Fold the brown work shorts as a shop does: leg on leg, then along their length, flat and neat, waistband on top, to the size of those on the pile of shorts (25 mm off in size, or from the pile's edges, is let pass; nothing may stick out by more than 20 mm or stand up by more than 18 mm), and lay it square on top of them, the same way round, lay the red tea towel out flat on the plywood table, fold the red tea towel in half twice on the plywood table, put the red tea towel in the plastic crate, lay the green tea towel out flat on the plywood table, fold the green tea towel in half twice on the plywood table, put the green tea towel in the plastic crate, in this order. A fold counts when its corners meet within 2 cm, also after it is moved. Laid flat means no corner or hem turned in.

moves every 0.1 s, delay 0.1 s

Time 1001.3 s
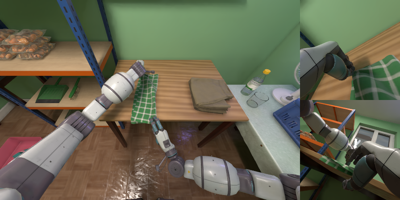C551 R506657322460534585485406531070t521512653i530603654m506603654e635620241 L482642436496593537510537408000t519449653i531438655m505444652e418614299 E500552

L497505495495502499500
L497505497494502499500
L498504498494501499500
L499503498495501500500
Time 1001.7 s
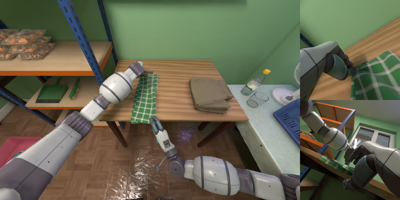C551 R506657322460534585485406531070t521512653i530603654m506603654e635620241 L481645433498595531508531405000t519449653i531438655m505444652e416613298 E500552

hold
hold
hold
R496499502 L499500500
R491498504
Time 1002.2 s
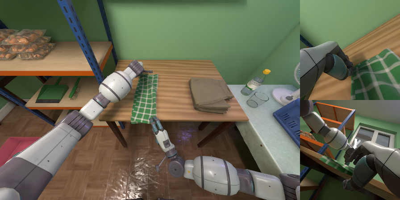C551 R506657322460534585485406531070t521512653i530603654m506603654e635620241 L481645433498596528507528404000t519449653i531438655m505444652e416612299 E500552

R486497506499500500500 L499500499
R484497508 L499500499
R482497508499500500500 L499501499
R481498508498500500500
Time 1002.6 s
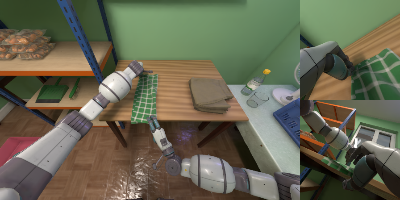C551 R501656324460535585485406532070t521512653i530603654m506603654e631623243 L480645433498596528507528404000t519449653i531438655m505444652e415612299 E500552

R481499508 L499501499
R482499508 L499501500
R483499508499500500500 L498501500499500499500e497497502
R482499508 L499501500498500499500
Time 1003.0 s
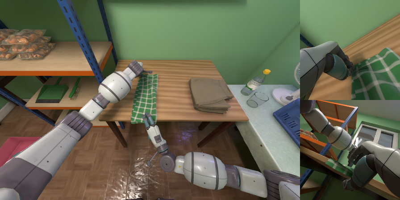C551 R493655327460536584485407533070t521512653i530603654m506603654e625627245 L480646432498596528507528404000t519449653i531438655m505444652e415613299 E500552

R482501509e485507510 L499501501496500500500
R482502508e485507510 L500502501493500500500
R484503508 L499501502492500499500
R486504506 L499501501493500499500
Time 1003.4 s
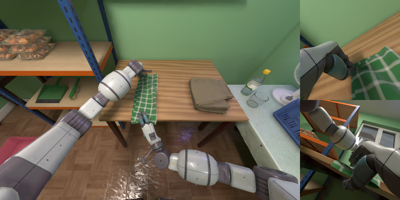C551 R486655331460537584485407534070t521512653i530603654m506603654e619630248 L480646432498597522507522403000t519449653i531438655m505444652e415611301 E500552

R489503505 L500501500495500500500
R492502503 L500500501496500500500
R496501502
hold
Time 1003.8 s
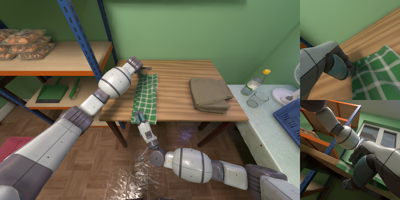C551 R481657333460537584485407534070t521512653i530603654m506603654e615633250 L480647432499599514507514401000t519449653i531438655m505444652e417608303 E500552

hold
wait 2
L500502500
L500503500
L500504500
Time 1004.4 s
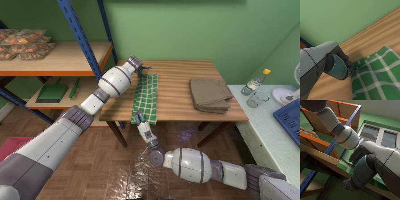C551 R481657333460537584485407534070t521512653i530603654m506603654e614633250 L480647433499599514507514401000t519449653i531438655m505444652e417608303 E500552

L500504500
L500505500
L500505500
hold
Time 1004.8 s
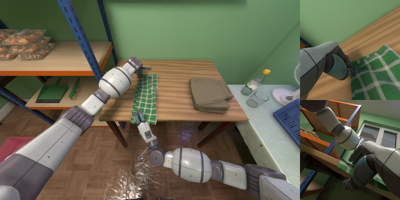C551 R481657333460537584485407534070t521512653i530603654m506603654e614633250 L480648433499599514507514401000t519449653i531438655m505444652e417609303 E500552

hold
R500502501 L500505500
R500505501
R500507501
R499508500
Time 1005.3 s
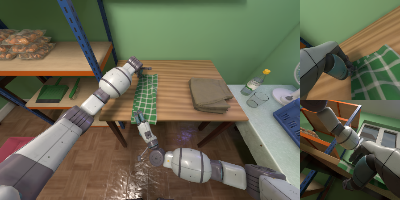C551 R481658333460537584485407534070t521512653i530603654m506603654e614633250 L480648433499599514507514401000t519449653i531438655m505444652e417609303 E500552

R499507501
R500505501
hold
R500501500
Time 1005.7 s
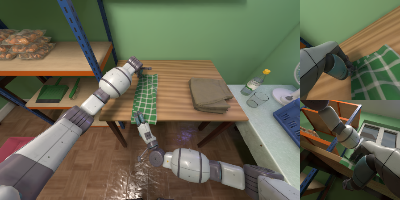C551 R481660333460537584485407534070t521512653i530603654m506603654e613634250 L480648433499599514507514401000t519449653i531438655m505444652e417609303 E500552

L500504500
hold
L500505500
hold
R501501499 L500504500
R501502497
R500502496 L500505500
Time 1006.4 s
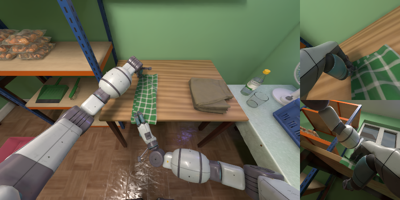C551 R481660333460537584485407534071t521512653i530604654m506604654e613634250 L480648433499599514507514401000t519449653i531438655m505444652e417609303 E500552

R500501496
R500501495i500499501m500499500
R500502495
R500502495 L500504500
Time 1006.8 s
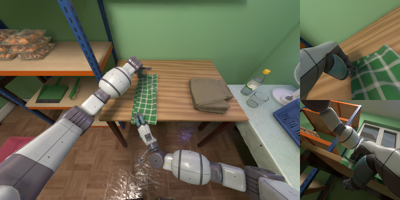C551 R481661331460537584485407534071t521512653i530604655m506604655e614634249 L480648433499599514507514401000t519449653i531438655m505444652e417609303 E500552

Ri500498500m500498500
R500501498 L500505500
hold
Ri500497499m500497499
